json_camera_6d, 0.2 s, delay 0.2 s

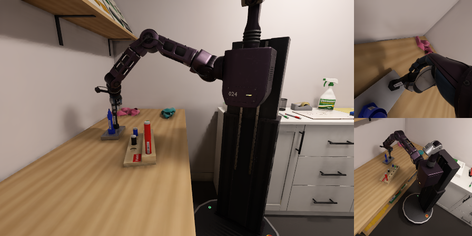R -359 -42 959, 0 96 28, -32 -26 91, 28, tips 13 19 104, 20 59 105, 5 58 105, -9 36 47, -18 35 43. Base. Camera 1146, 0 -96 -27
{"arm": {"position": [-0.359, -0.042, 0.959], "rotation": [-0.949, 0.091, -0.302, -0.315, -0.262, 0.912], "gripper": 0.028, "thumb": [0.013, 0.019, 0.104], "index": [0.020, 0.059, 0.105], "middle": [0.005, 0.058, 0.105], "ring": [-0.009, 0.036, 0.047], "little": [-0.018, 0.035, 0.043]}, "base": [0.000, 0.000, 0.000]}

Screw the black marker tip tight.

{"arm": {"position": [-0.358, -0.044, 0.958], "rotation": [-0.362, 0.256, -0.896, -0.932, -0.101, 0.348], "gripper": 0.027, "thumb": [0.012, 0.020, 0.104], "index": [0.020, 0.060, 0.105], "middle": [0.005, 0.059, 0.104], "ring": [-0.009, 0.035, 0.047], "little": [-0.018, 0.034, 0.043]}, "base": [0.000, 0.000, 0.000]}
